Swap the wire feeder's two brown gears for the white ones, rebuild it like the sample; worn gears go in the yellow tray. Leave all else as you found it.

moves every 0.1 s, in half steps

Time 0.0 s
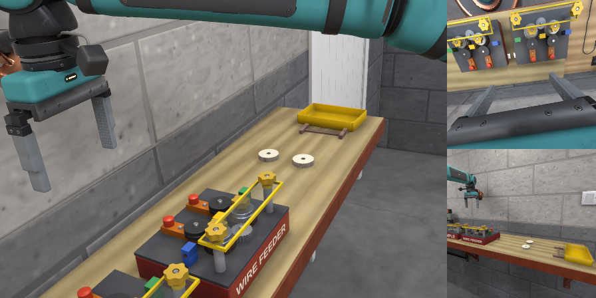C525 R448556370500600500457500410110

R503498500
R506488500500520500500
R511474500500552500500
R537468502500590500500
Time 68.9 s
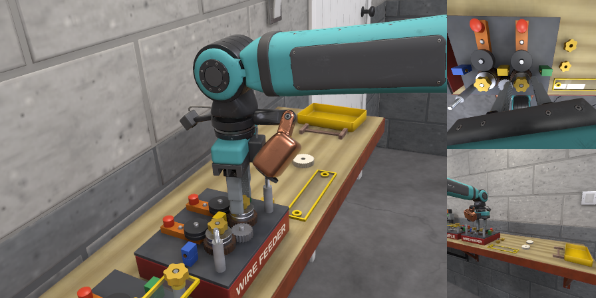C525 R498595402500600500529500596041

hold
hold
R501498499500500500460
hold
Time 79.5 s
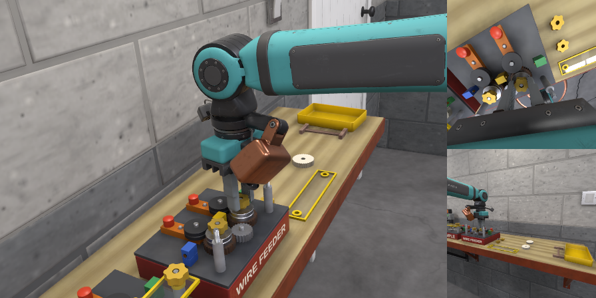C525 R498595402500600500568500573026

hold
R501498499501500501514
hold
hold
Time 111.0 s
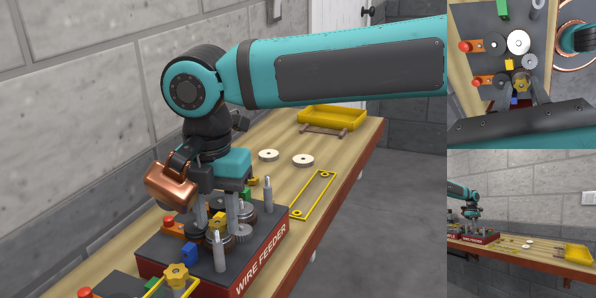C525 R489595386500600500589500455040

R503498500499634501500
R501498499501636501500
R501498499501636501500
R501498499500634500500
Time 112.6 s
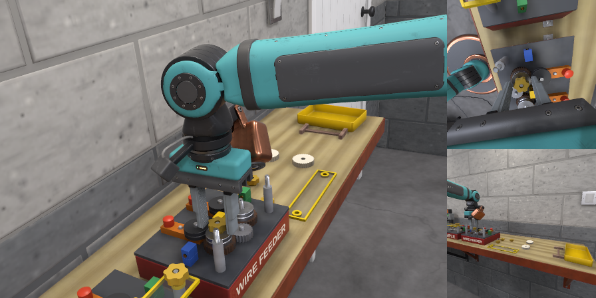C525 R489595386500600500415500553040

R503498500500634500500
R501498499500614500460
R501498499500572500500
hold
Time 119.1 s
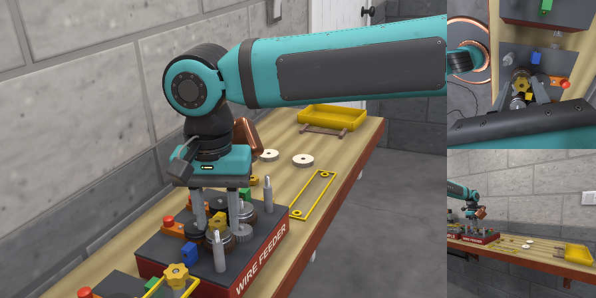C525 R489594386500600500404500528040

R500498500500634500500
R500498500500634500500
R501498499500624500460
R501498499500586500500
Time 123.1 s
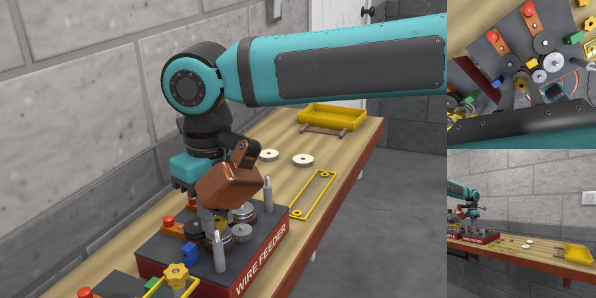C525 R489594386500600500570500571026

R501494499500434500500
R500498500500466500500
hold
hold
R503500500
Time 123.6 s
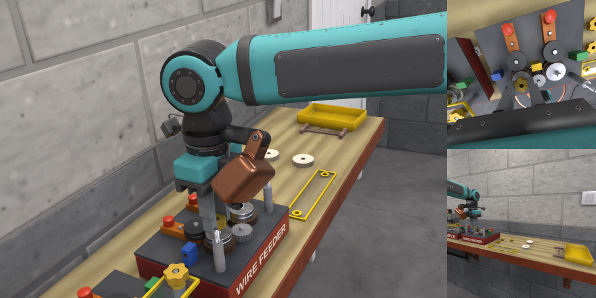C525 R488593386500600500553500585026

R503496500
R503482500
R504464502500506500500
R510446520500538500500
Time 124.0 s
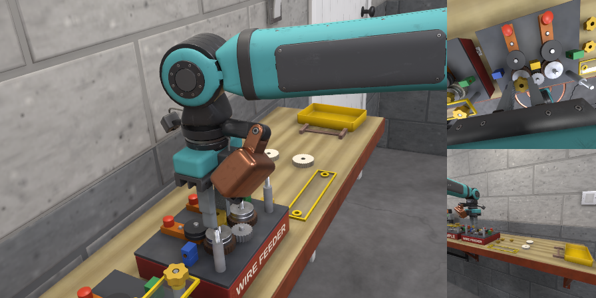C525 R489590386500600500554500584026

R519438545500576500500
R535450582500610500500
R548468611500626500500
R557490633501632501500
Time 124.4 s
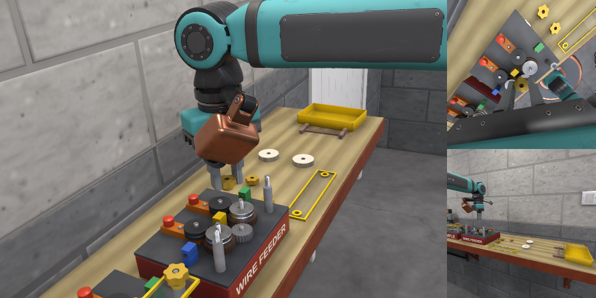C525 R495582400500600499594501535026

R559504638503634500500
R561518640501636499500
R558530637501638499500
R557548633501638499500
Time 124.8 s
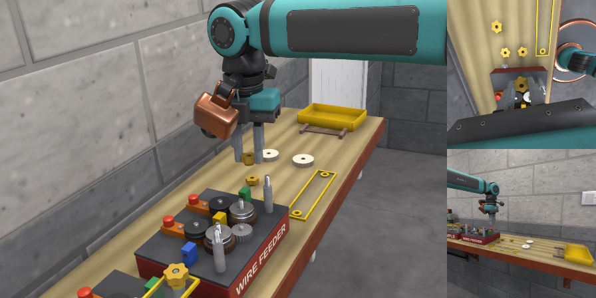C525 R504586424499600499590500456026

R553566623503636497500
R545590605501634499500
R536608584501628499500
R525614553501614499500
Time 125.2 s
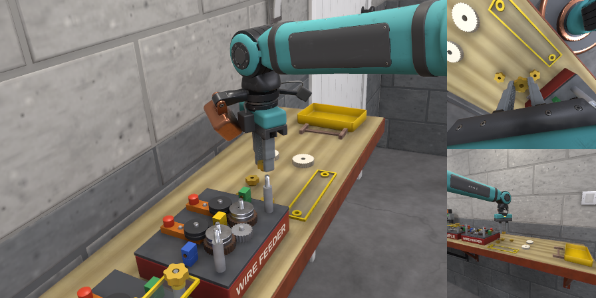C525 R512601442500600499531499405026

R514606527503592500500
R505580509503558500500
R501552499503528500500
R500526497
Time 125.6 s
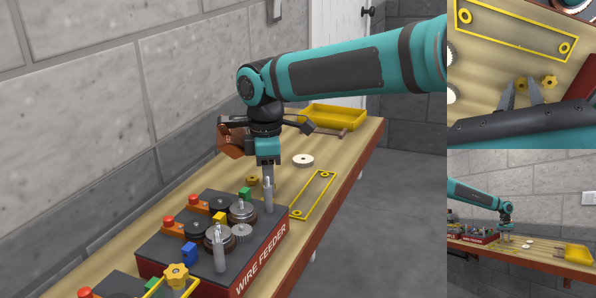C525 R513615444500600500497500400026

hold
hold
R501502499500500500514
hold
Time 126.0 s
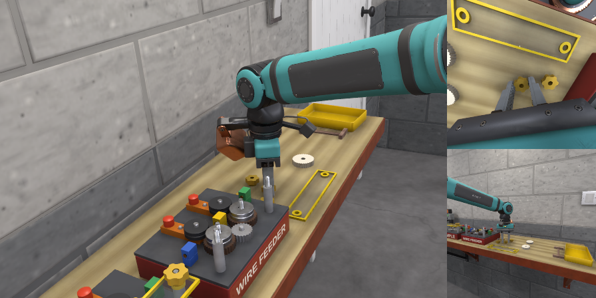C525 R513615444500600500497500400030

hold
hold
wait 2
R501480499
R500460497
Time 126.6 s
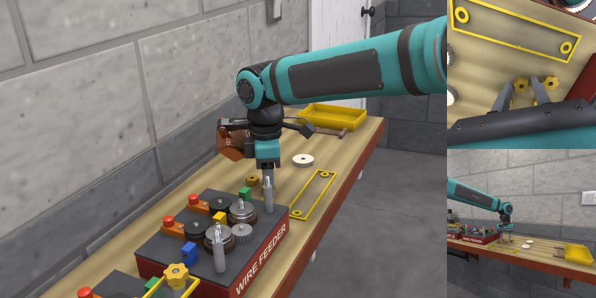C525 R513616444500600500497500400040

R498430491500506500500
R491408484500514500500
R479396462500526500500
R464396440500534500513
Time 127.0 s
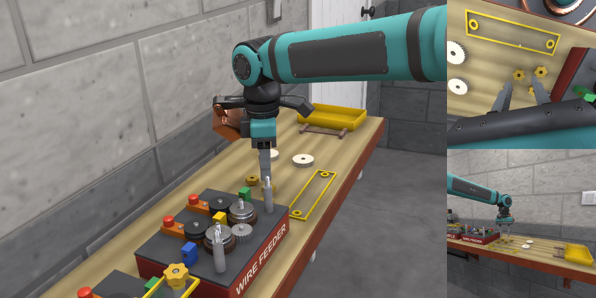C525 R511601442500600500490500401040

R450414419500544500500
R440434403499548501500
R434460392499550501500
R430478388499550501500
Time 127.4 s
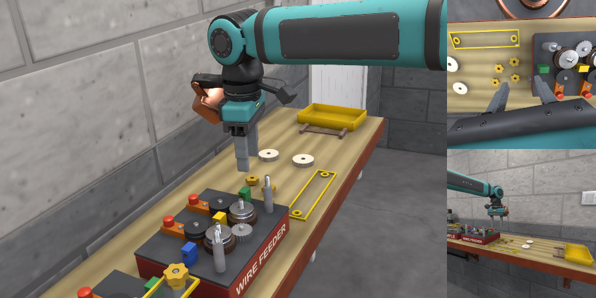C525 R501589427500600500464500407053

R431500390499546501500
R438520400499538501500
R456540426499526501500
R474552456499516501500
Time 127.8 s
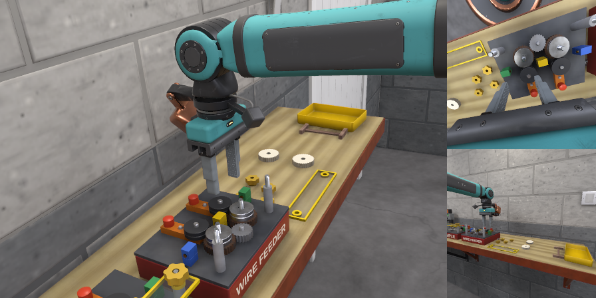C525 R490591409500600501442501418053

R489552483499508501500
R497544494
R501526499
R501510499500500500460
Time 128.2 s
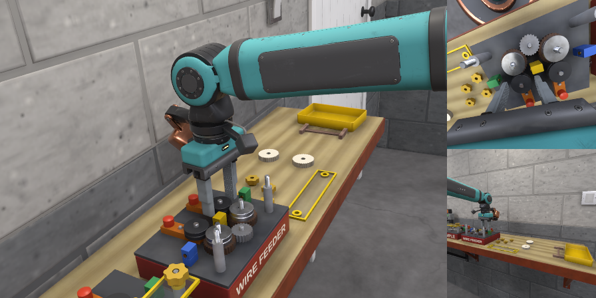C525 R489599407500600500440500420053

R501500499500500500460
R501498499500500500460
R501498499500500500490
R501498499500500500490
R501498499500500500490
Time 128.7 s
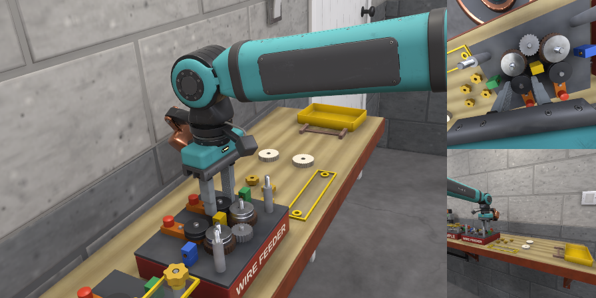C525 R489599407500600500439500420041

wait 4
R503484500
R503464500
R506434503
R511414512
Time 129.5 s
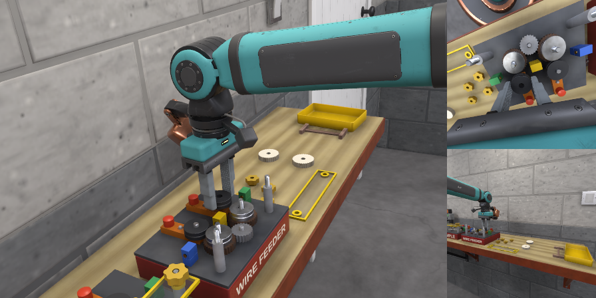C525 R489594407500600500440500420041

R528410537
R548420564
R567446591
R578472605
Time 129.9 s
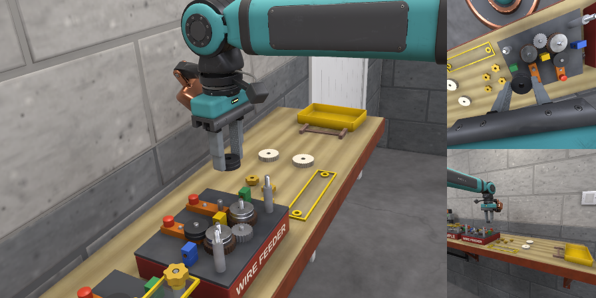C525 R496581417499600499440499420041

R584496613
R586510614
R584526613
R580542608
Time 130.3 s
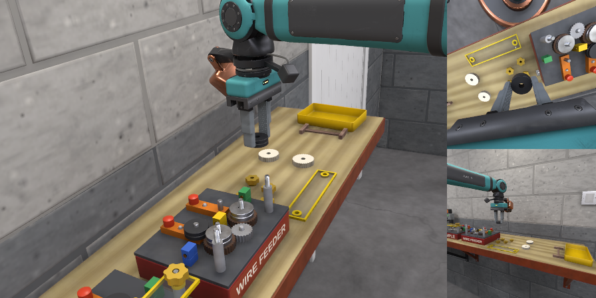C525 R510582436499600499439499420041

R572564599
R564584588
R551606567
R539618548
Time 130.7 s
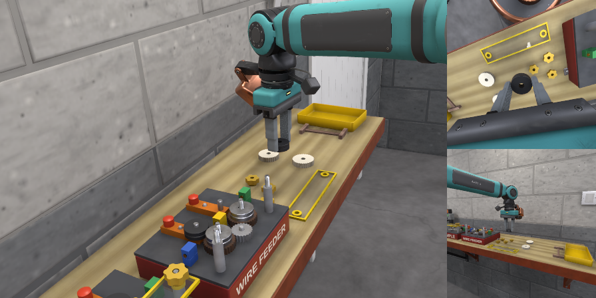C525 R521595452500600499439499420041

R523614528
R511598512
R504570502
R503546497
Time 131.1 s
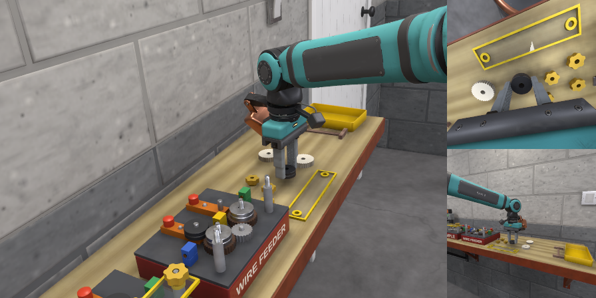C525 R524613456500600500439500420041

hold
R501508499
hold
hold
R501500499500500500513
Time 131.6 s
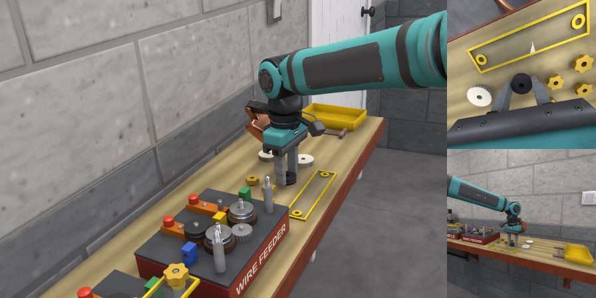C525 R524615456500600500439500420041

hold
hold
R500498497
hold
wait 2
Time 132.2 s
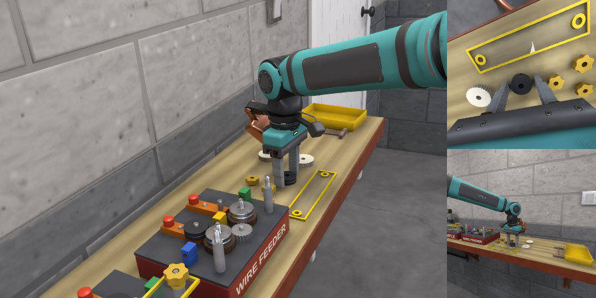C525 R524616456500600500439500420054

R501478499
R500456497
R493424487
R483404472500498500500
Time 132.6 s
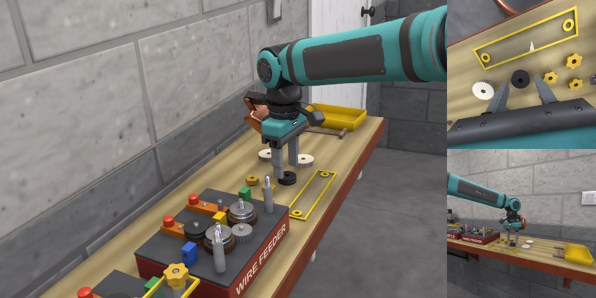C525 R523608455500600500439500420054

R465396448500494500500
R449402421500490500500
R436424401500488500500
R428442389500488500500
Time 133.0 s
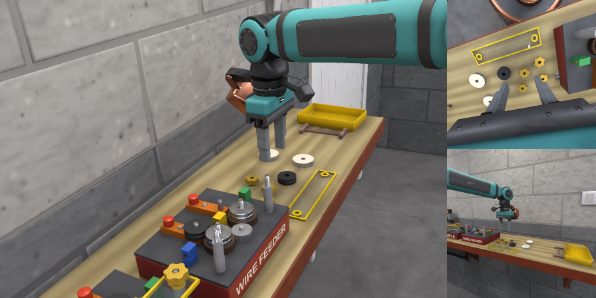C525 R514592442500600500444501417054

R423462384499486501500
R420474381499486501500
R419484379499486501500
R417490378499486501500
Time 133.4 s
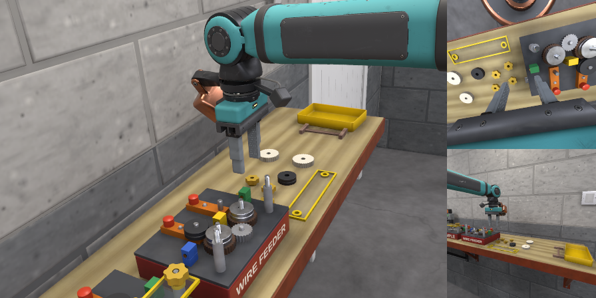C525 R502588424501600501450501413054

R417496378499486501500
R419500379499486501500
R420510381499488501500
R424522388499490501500
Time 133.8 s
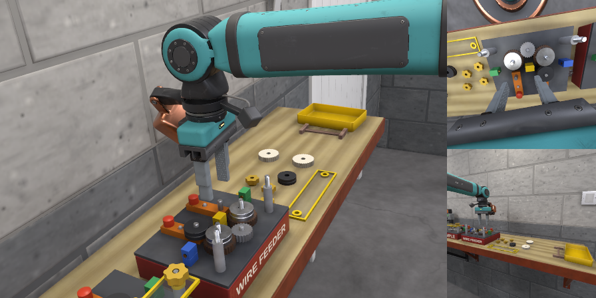C525 R486588401501600501458501409054

R441540413
R461552443499496501500
R483554472
R495546488
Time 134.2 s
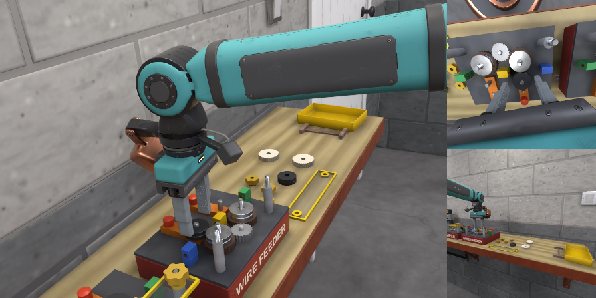C525 R479597391500600501460501408054

R500528497
R503512500499500501460
R503502500499500501460
R501498499500500500460
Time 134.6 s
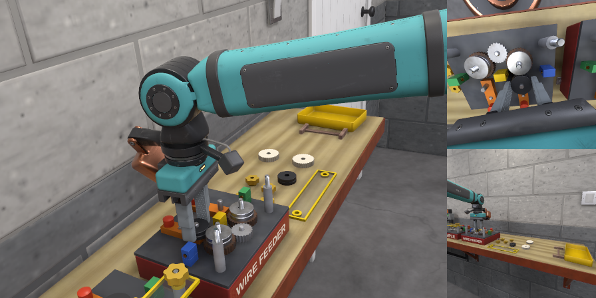C525 R480599391500600500460500408041

hold
hold
hold
R503480500
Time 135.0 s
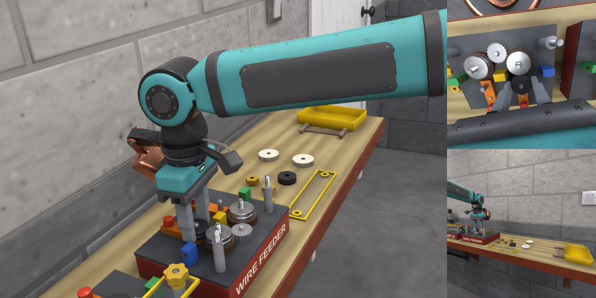C525 R479599391500600500460500408040

R501460501
R503432503
R504418513
R508424547
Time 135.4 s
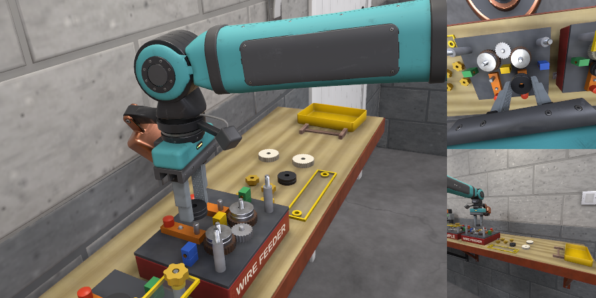C525 R480590392500600500460500408040

R512444584500508500500
R515472611500546500500
R516490618500590500500
R518502617500624500500
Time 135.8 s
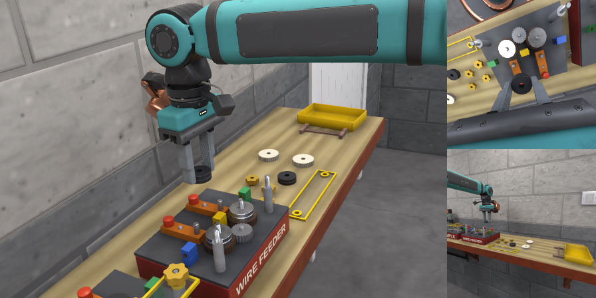C525 R482583411500600499434499425040

R518510617501638499500
R516518615501640499500
R517526613501640499500
R515540608501640499500
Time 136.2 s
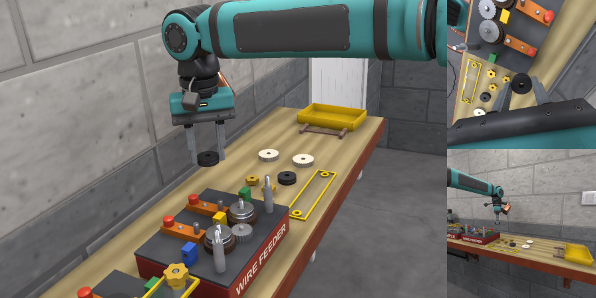C525 R484587430500600499400500498040

R517556601501634499500
R513582588501602499500
R511604571501564499500
R508614544501530499500
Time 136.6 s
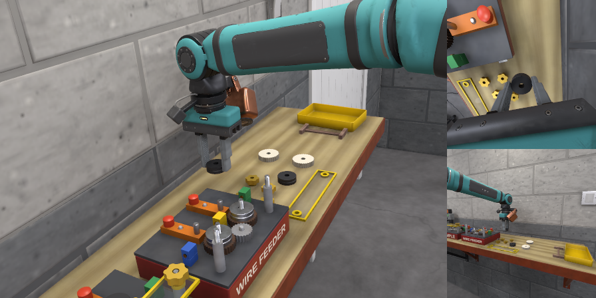C525 R486601445500600499415500553040

R505604520
R504578504
R501550499
R501524499501500501500
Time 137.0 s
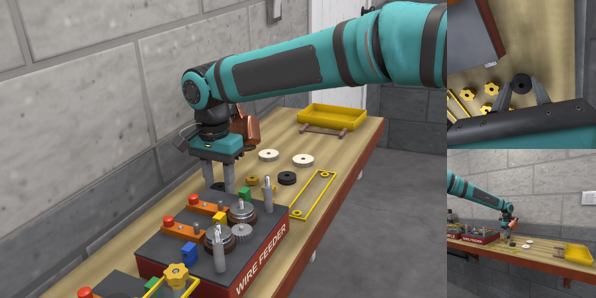C525 R487614447500600500416500555040

hold
hold
hold
R501500499500500500513
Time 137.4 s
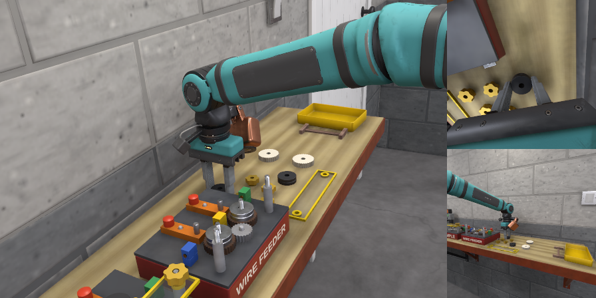C525 R487615447500600500417500555041

hold
hold
hold
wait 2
R501480499
